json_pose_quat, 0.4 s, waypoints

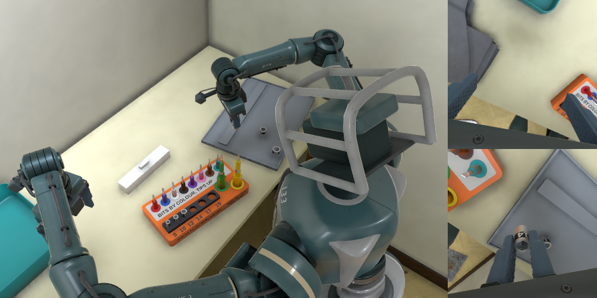R 437 -207 163, -9 -15 -98, 86 -51 0, 18. L 490 351 251, 0 0 -100, 26 -97 0, 110. Base. Camera -66 532 1060, 39 -53 -76, -80 -60 1
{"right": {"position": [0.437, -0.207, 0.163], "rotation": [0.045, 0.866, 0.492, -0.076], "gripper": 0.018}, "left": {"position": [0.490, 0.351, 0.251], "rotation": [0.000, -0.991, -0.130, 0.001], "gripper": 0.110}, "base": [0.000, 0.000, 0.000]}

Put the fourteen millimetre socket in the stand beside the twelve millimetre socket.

{"right": {"position": [0.424, -0.058, 0.182], "rotation": [0.045, 0.860, 0.502, -0.075], "gripper": 0.000}}
